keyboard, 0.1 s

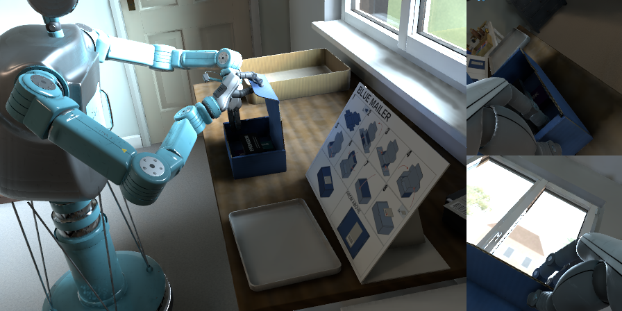R 20 471 1189, 85 29 44, 31 -95 3, 0, tips 18 43 124, 27 54 125, 5 55 126. L -62 653 1307, 0 100 0, -12 0 99, 4, tips 15 -37 124, 21 -55 126, 4 -56 125. Base. Camera 1457, -5 50 86, 99 10 0

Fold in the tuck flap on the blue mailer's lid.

R> f6 l1 L> x4
